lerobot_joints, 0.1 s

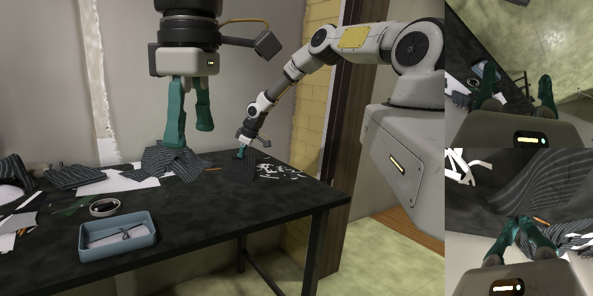R joints 54 78 23 65 -33 24 -18, 499 -523 71, 30 -12 -94, 10 99 -10, 1. L joints -11 10 -7 121 1 50 3, 401 153 331, 0 0 -100, 0 100 0, 72. Torso joints 741. Camera 270 434 405, 29 -91 -30, -95 -31 2
{"right_j1.pos": 53.9, "right_j2.pos": 78.1, "right_j3.pos": 22.7, "right_j4.pos": 65.3, "right_j5.pos": -33.3, "right_j6.pos": 23.5, "right_j7.pos": -18.5, "right_grip.pos": 2, "left_j1.pos": -10.8, "left_j2.pos": 9.6, "left_j3.pos": -7.0, "left_j4.pos": 120.8, "left_j5.pos": 1.5, "left_j6.pos": 49.6, "left_j7.pos": 2.9, "left_grip.pos": 100, "t1.pos": 740.6}

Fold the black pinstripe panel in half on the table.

{"right_j1.pos": 53.8, "right_j2.pos": 78.1, "right_j3.pos": 22.7, "right_j4.pos": 65.2, "right_j5.pos": -33.3, "right_j6.pos": 23.5, "right_j7.pos": -18.5, "right_grip.pos": 0, "left_j1.pos": -10.8, "left_j2.pos": 9.6, "left_j3.pos": -7.0, "left_j4.pos": 120.8, "left_j5.pos": 1.5, "left_j6.pos": 49.6, "left_j7.pos": 2.9, "left_grip.pos": 100, "t1.pos": 740.6}
